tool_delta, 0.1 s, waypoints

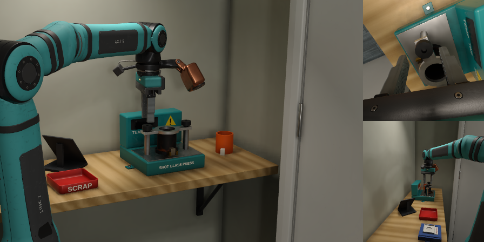R -89 412 1683, 0 100 0, -31 0 95, 47. Camera 573, 0 25 97, 100 -2 0

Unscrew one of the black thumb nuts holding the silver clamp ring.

R501501529499500524496
